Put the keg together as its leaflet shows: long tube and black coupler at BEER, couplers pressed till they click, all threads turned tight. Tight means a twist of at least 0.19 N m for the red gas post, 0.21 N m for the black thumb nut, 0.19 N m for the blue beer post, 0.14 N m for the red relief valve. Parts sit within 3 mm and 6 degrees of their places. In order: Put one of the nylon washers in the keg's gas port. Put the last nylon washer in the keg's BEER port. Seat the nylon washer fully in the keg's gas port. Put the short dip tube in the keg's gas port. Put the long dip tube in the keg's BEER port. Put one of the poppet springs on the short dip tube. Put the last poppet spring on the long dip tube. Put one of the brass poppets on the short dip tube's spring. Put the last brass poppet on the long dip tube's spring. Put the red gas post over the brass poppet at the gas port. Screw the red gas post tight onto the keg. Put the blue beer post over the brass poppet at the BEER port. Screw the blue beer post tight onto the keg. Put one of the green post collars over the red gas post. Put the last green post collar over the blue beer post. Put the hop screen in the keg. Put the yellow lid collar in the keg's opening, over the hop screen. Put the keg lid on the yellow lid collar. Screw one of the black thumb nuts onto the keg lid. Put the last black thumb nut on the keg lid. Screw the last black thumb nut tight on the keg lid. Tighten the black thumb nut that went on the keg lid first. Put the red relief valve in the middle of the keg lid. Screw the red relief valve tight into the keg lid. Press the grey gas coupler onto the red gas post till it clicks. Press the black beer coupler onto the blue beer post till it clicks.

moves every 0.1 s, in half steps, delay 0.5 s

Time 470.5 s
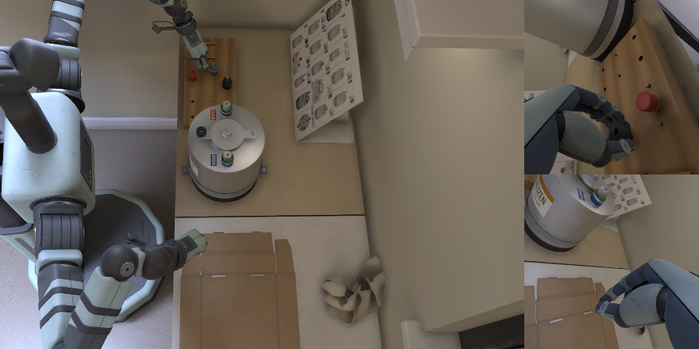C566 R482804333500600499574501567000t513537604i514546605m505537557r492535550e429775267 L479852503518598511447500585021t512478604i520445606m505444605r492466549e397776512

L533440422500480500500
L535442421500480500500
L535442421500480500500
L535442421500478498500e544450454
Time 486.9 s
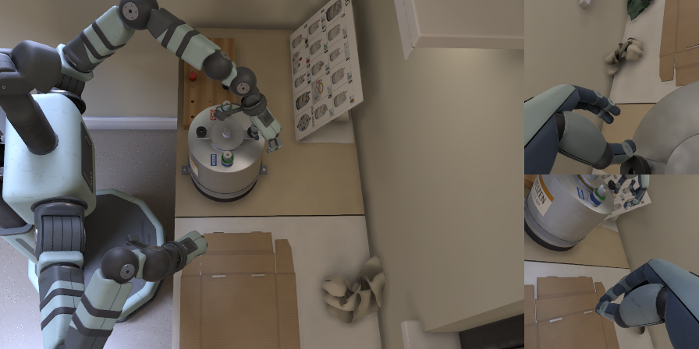C566 R482804332500600500574500567000t513537604i514546605m505537557r492535550e429775267 L526810411500600500421500561035t515481604i520434605m505434605r492466555e446747461

L510498520t495501500
L517498515t495499500
L521500504t496497500
L520500496t497496500
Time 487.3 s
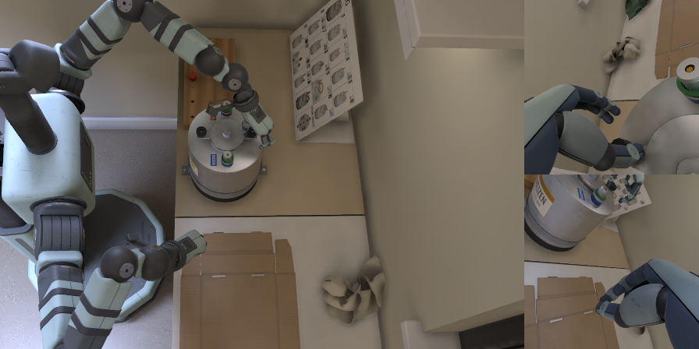C566 R482804333500600500574500567000t513537604i514546605m505537557r492535550e429775267 L523810415500600500421500561045t518491604i520434605m505434605r492466555e444746465

L518498486t498494500
L512500479t500494500
L501500475t502493500
L493498475t505492500
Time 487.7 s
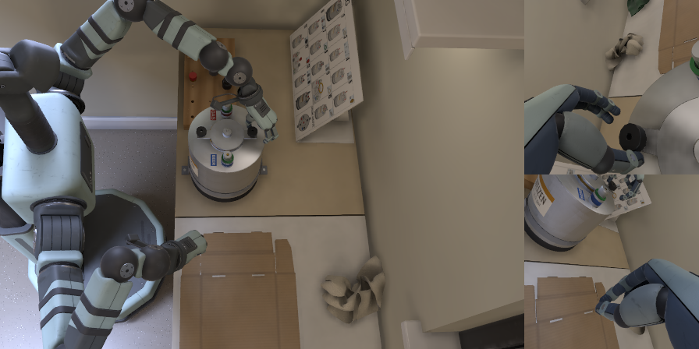C566 R482804333500600500574500567000t513537604i514546605m505537557r492535550e429775267 L526810418500600500421500561048t512494604i520434605m505434605r492466555e445747465

L481498479t507493500
L472500483t509496500
L468502492t510502501
L467502507t509507502
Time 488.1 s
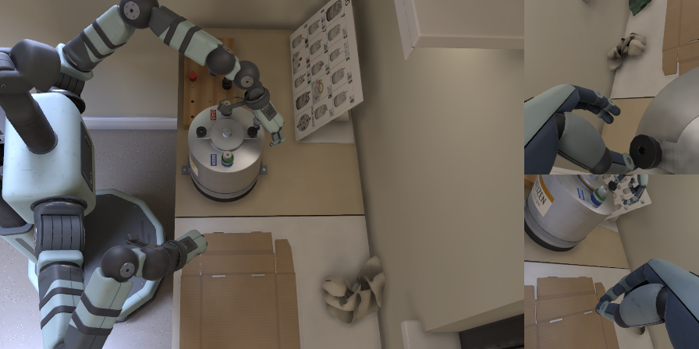C566 R483804333500600500574501567000t513537604i514546605m505537557r492535550e429775267 L530810415500600500421500561045t506491604i520434605m505434605r492466555e448748461

L473502520t506509502
L481502526t502510501
L492502530t499510500
L502500528t496508500
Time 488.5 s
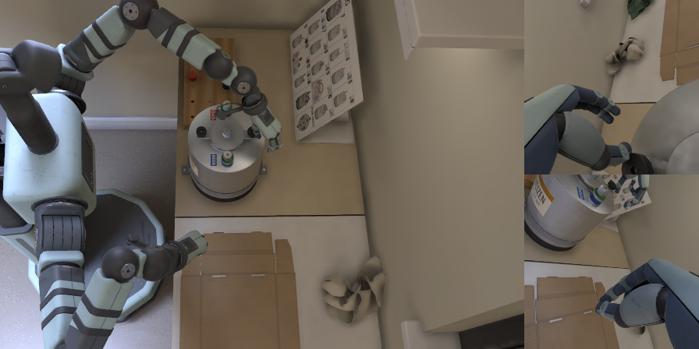C566 R483804332500600500574500567000t513537604i514546605m505537557r492535550e429775267 L527810411500600500421500562032t512478603i520434605m505434605r492466555e446747461

L511500522t495505500
L517500515t493502500
L521500504t495499500
L522498496t495496500
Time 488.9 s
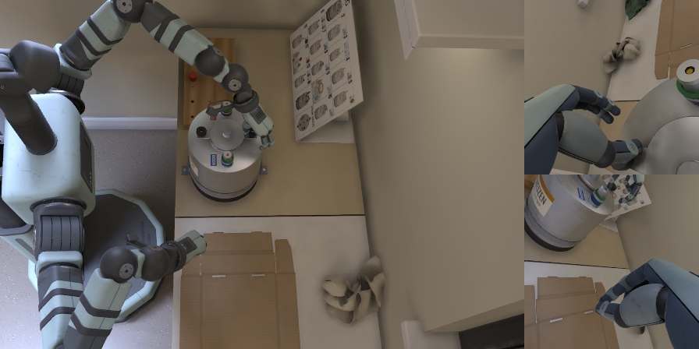C566 R482804333500600500574500567000t513537604i514546605m505537557r492535550e429775267 L523810415500600500421500561042t520488605i520434605m505434605r492466555e443746465

L518498486t497495500
L512498479t499493500
L503498475t501491500
L493498475t504491500
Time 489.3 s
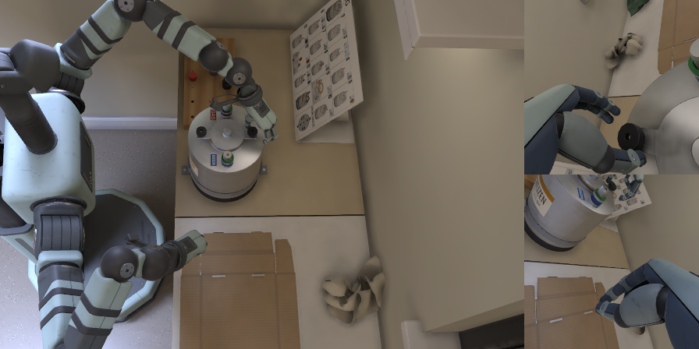C566 R482804333500600500574500567000t513537604i514546605m505537557r492535550e429775267 L526810418500600500421500561048t514494605i520434605m505434605r492466555e444747466

L481500477t507492500
L472500481t509495500
L467500490t511500501
L466502503t511506502e491498518
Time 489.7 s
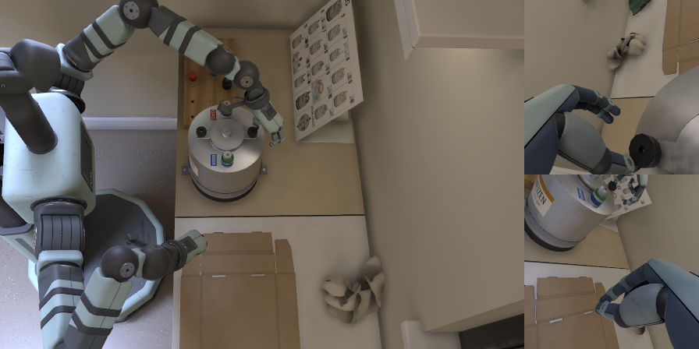C566 R483804333500600500574501567000t513537604i514546605m505537557r492535550e429775267 L530810416500600500421500561048t507494604i520434605m505434605r492466555e447748462

L471502518t508509502e491502524
L481504528t504511501
L492502530t499511501
L502500528t496509500
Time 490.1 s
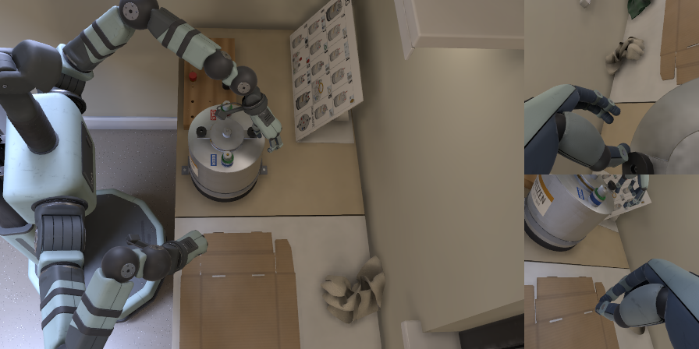C566 R483804332500600500574501567000t513537604i514546605m505537557r492535550e429775267 L527810411500600500421500562032t508478603i520434605m505434605r492466555e447747460

L510500520t494505500
L517500515t493502500
L521498504t494499500
L522498496t495496500
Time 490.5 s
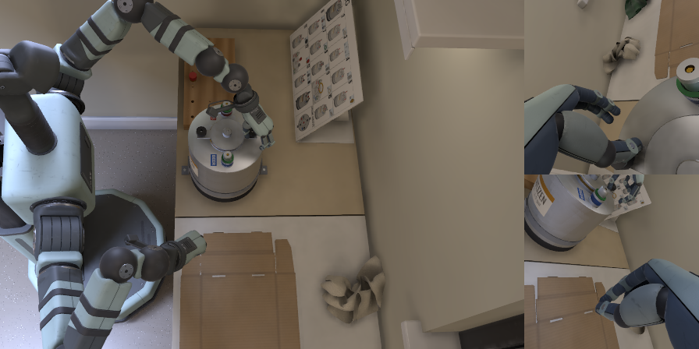C566 R482804332500600500574500567000t513537604i514546605m505537557r492535550e429775267 L523810414500600500421500561039t521485604i520434605m505434605r492466555e444746465

L518500486t497495500
L512498479t499493500
L501498475t501492500
L493498475t504491500
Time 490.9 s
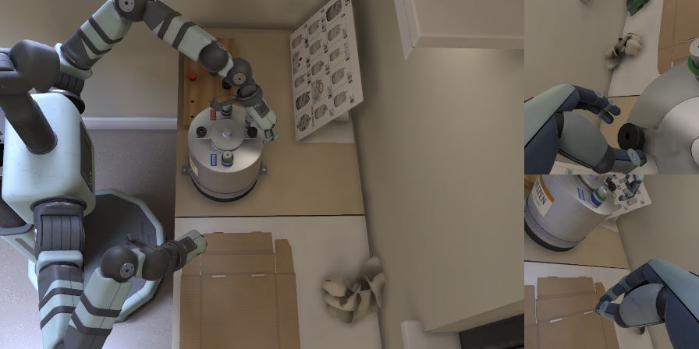C566 R482804333500600500574500567000t513537604i514546605m505537557r492535550e429775267 L526810418500600500421500561049t514495605i520434605m505434605r492466555e445748465

L481498477t507492500
L472500481t509494501
L468500492t511500501
L466502505t511505502
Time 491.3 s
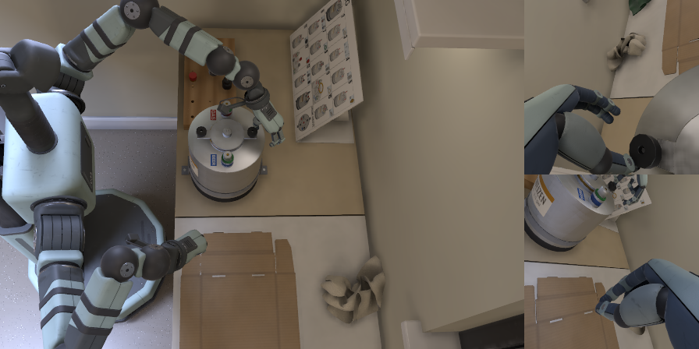C566 R483804333500600500574501567000t513537604i514546605m505537557r492535550e429775267 L530811415500600500421500561046t506492604i520434605m505434605r492466555e448749461

L471504518t509510501
L479504527t505513501
L492502530t500512501
L500500529t496510501
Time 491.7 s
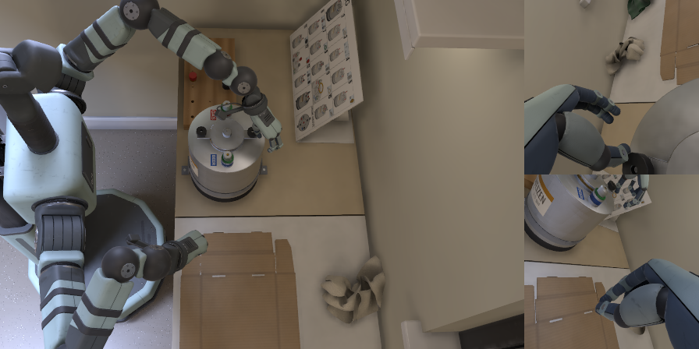C566 R483804332500600500574501567000t513537604i514546605m505537557r492535550e429775267 L527810411500600500421500562032t508478603i520434605m505434605r492466555e447747461

L494500522t494506500
L485498515t494502500
L482498512t496497500
L486498511t497496500
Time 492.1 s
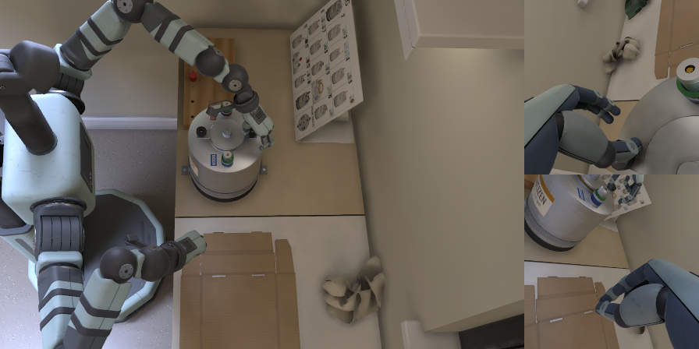C566 R482804333500600500574500567000t513537604i514546605m505537557r492535550e429775267 L523811415500600500421500561041t521487604i520434605m505434605r492466555e444746465

hold
hold
hold
Lt500499500
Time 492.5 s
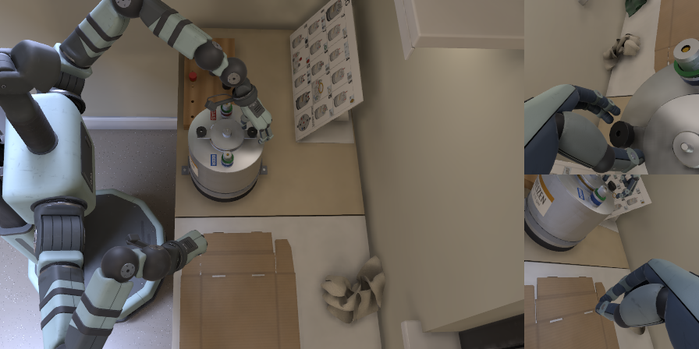C566 R483804333500600500574500567000t513537604i514546605m505537557r492535550e429775267 L521811419500600500421500561046t514492605i520434605m505434605r492466555e442746468

hold
hold
L496496501t500498500i500502500m500502500
L498494498t500495500i500505500m500505500
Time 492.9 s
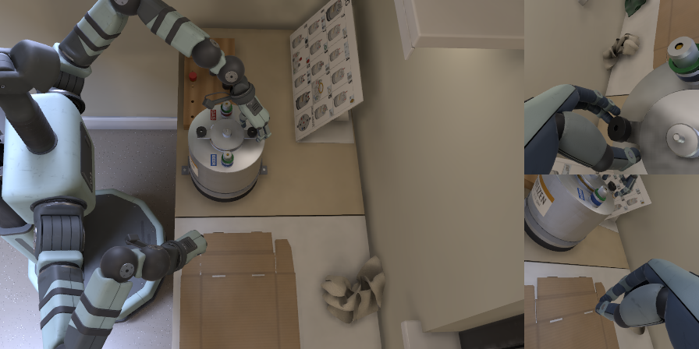C566 R483804332500600500574500567000t513537604i514546605m505537557r492535550e429775267 L521811419500600500421500561043t512489605i520434605m505434605r492466555e441746469

L498494498i500505500m500505500
L498496500500502500500t500495500i500506500m500505500
Lt500495500i500506500m500505500
L496500503500502500500t500495500i500506500m500505500
L496500503500502500500t500495500i500506500m500505500
L496498503500502500500t500495500i500506500m500506500
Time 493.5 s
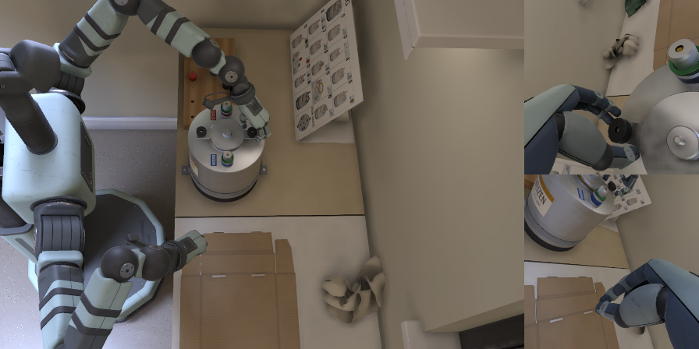C566 R482804332500600500574500567000t513537604i514546605m505537557r492535550e429775267 L520810419500600500421500561035t513485605i520437606m505438605r492466555e441745469

L496498503500502500500t500495500i500501500m500501500
L496500503500504500500t500492498i499505498m500504498
L496500503500516500500t502479493i498511496m499510495r500499498
L496498503500528500500t503468485i497518493m499517492r500500497
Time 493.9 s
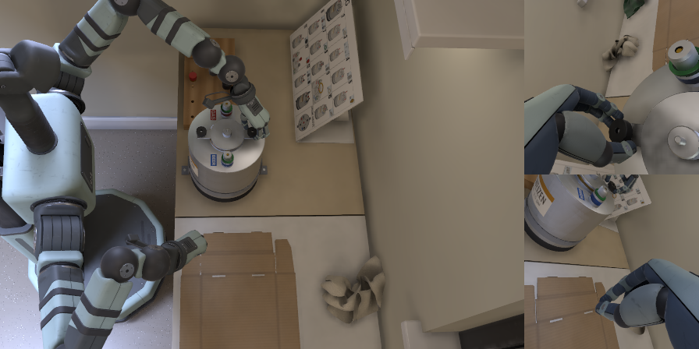C566 R483804333500600500574500567000t513537604i514546605m505537557r492535550e429775267 L520810419500600500422500562024t513480605i520444606m505443606r492466555e441745469

L498498500498544500500t503466484i497519493m499518492
L498498500498558500500t502467484i497521492m500518492r500500498
L498496500498566500500r500500498
L498496500500566500500t500467484r500500498
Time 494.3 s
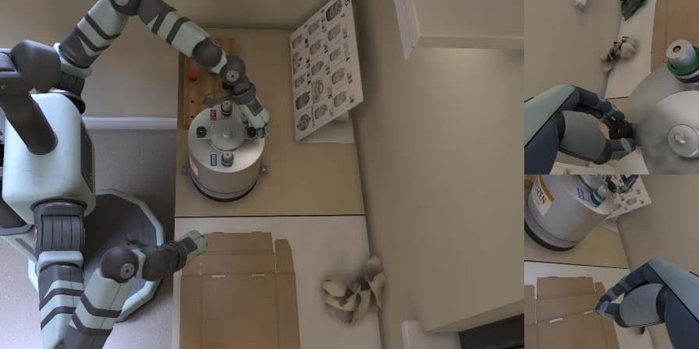C566 R482804332500600500574500567000t513537604i514546605m505537557r492535550e429775267 L520810419500600500426500567020t514477605i520445605m505444605r492466555e442746469

L498496500500568500500i496519493r500500498
L496496501498572500500
L498496500498574500500r500500498
L498496502498572500500
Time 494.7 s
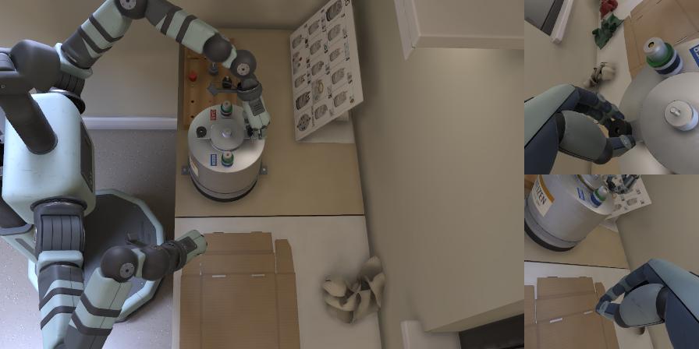C566 R483804333500600500574500567000t513537604i514546605m505537557r492535550e429775267 L520810419500600500457500590018t515476605i521446605m505445605r492466552e446749468

L496496503500564500500t497467483i499521491r500499498
L496496503500552500500
L496496503500532500500t494467484m500515493
hold
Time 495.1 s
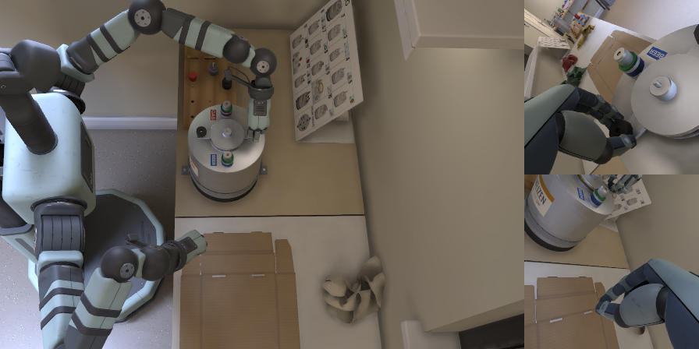C566 R483804333500600500574500567000t513537604i514546605m505537557r492535550e429775267 L521810419500600500509500600018t518476605i518445606m505446605r492466550e454756460

L495496503t493467484i496520492r500499499
hold
Lt492467483
L496496503500504500500
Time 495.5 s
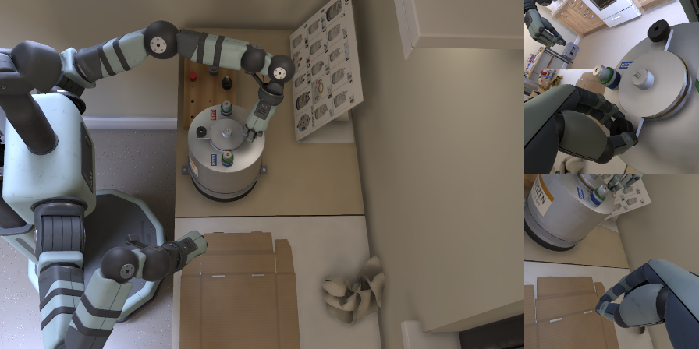C566 R483804332500600500574500567000t513537604i514546605m505537557r492535550e429775267 L521810419500600500544500590017t519476604i521445606m505447605r492465548e460764453

L496496503500518500500
L496496503500532500500
L498494502498536500500t492467483
L498494502500532498500
L496494503499520496500t491468484
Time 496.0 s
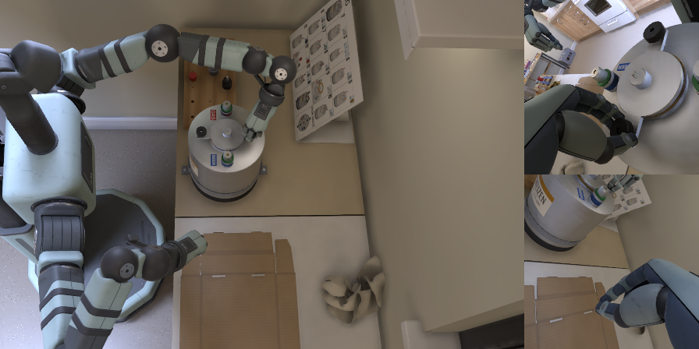C566 R483804332500600500574500567000t513537604i514546605m505537557r492535550e429775267 L521810419500600500546500589018t518476604i520445606m506446605r492464547e461765451

Lt497470485i496523491
Lt501471486
hold
L495500503
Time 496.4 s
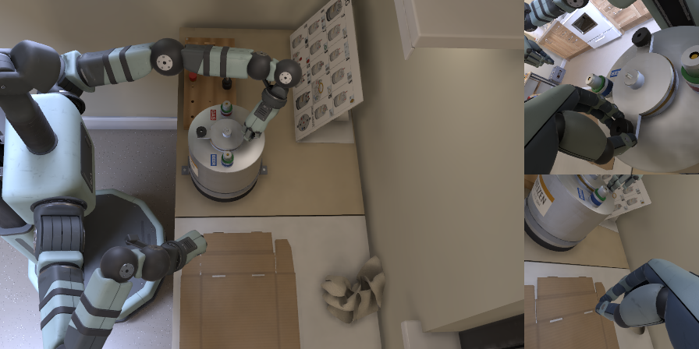C566 R482804332500600500574500567000t513537604i514546605m505537557r492535550e429775267 L521810419500600500562500579018t518476604i521444606m506445606r492464547e464773444

hold
hold
Lt503471486i498524490m498517491
hold
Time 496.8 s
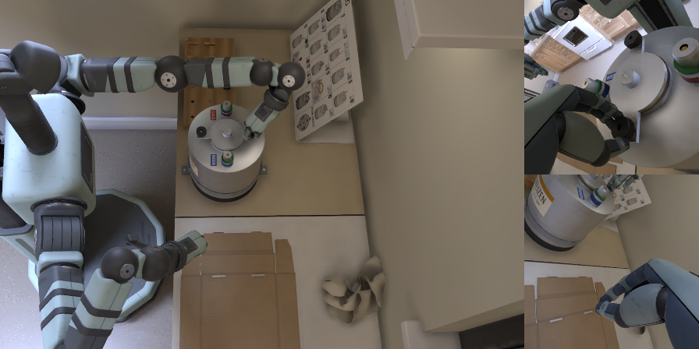C566 R482804332500600500574500567000t513537604i514546605m505537557r492535550e429775267 L521810419501600500568499573017t509474603i519443606m506445606r492464547e466779439

hold
hold
L495500503
Lt503472487i495522491m501514493
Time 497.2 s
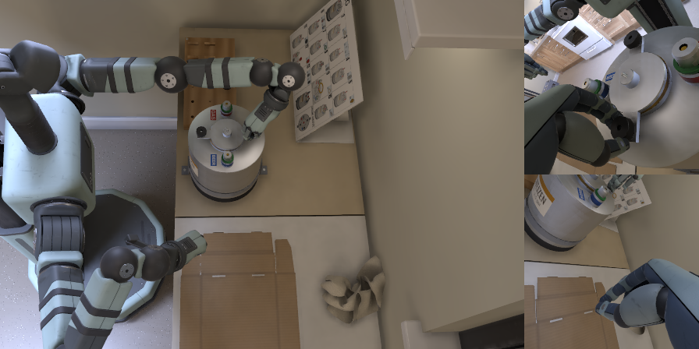C566 R482804332500600500574500567000t513537604i514546605m505537557r492535550e429775267 L521810419501600500568499573017t509474603i520443606m505446605r492464547e466779439

L495498503500500500500t501486495i497511497m501507497
L493496506t499500500i501500500m499500500
L493496506500498502500t499500500i501500500m499500500
Lt499501500i501500500m499500500e496492503
L493500504500486502500i500500499m500500499e494474532
L493498504500468500500t500501499i500499499m500499499
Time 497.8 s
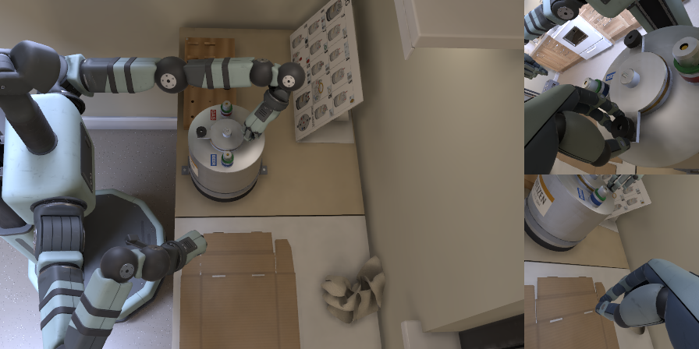C566 R482804332500600500574500567000t513537604i514546605m505537557r492535550e429775267 L521810418501600500568499573017t510474603i521443606m505447605r492464547e466780438

L491498504500448500500t501506500i500496499m500495499r500500501
L490498502500430500500t502509501i499494500m501491500r500501504
L492500500500418500500t503507501i498497500m501491500r500502505
L494500499502410498500m502496500r500502506
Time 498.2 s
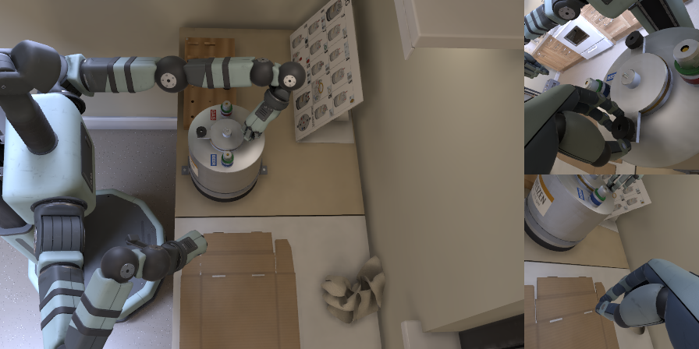C566 R483804332500600500574500567000t513537604i514546605m505537557r492535550e429775267 L521810419500600500565500576021t509476604i522441606m503445605r492464547e465776441

L496500501502402498500i499501500m501501500r500501505
L496498501500398498500e441436529
L496500503500398498500
L498500502502398498500r500500501
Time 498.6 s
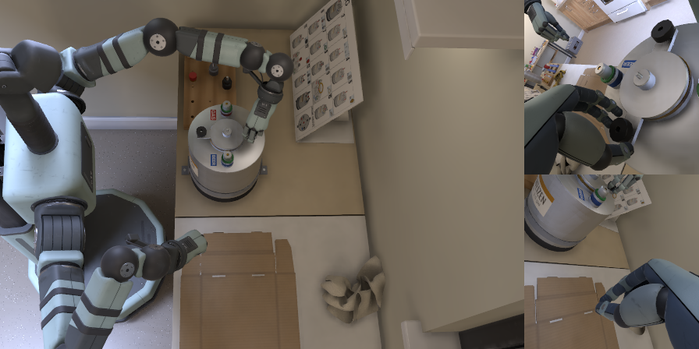C566 R482804333500600500574500567000t513537604i514546605m505537557r492535550e429775267 L520810419500600500522500598034t511483604i521436605m504436605r492465550e456759458

L498500502502406500500
L498500500500442498500
L500500500500478498500
hold
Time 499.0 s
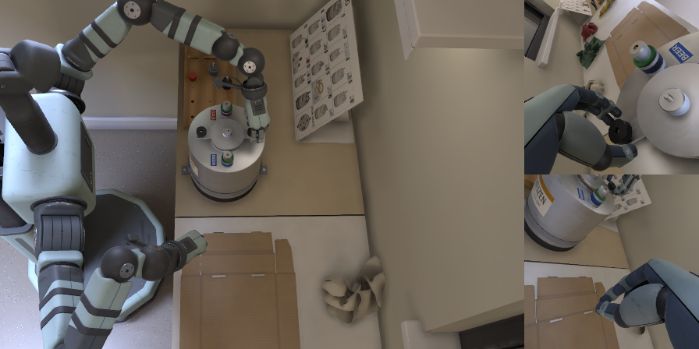C566 R482804333500600500574500567000t513537604i514546605m505537557r492535550e429775267 L520810419500600500458500591035t512484604i520437605m505437605r492466555e446748464

L498498502
hold
hold
hold
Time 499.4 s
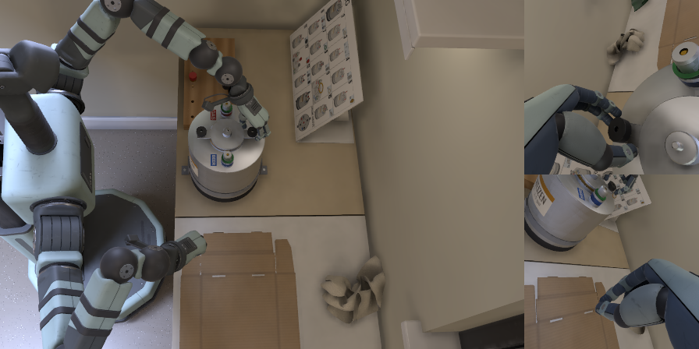C566 R482804332500600500574500567000t513537604i514546605m505537557r492535550e429775267 L520810419500600500416500555035t512484604i520437605m505437605r492466555e438739462

hold
L498498500t501499500i500502500m500501500
Lt501495500i500506500m500504500
L496498501500502500500
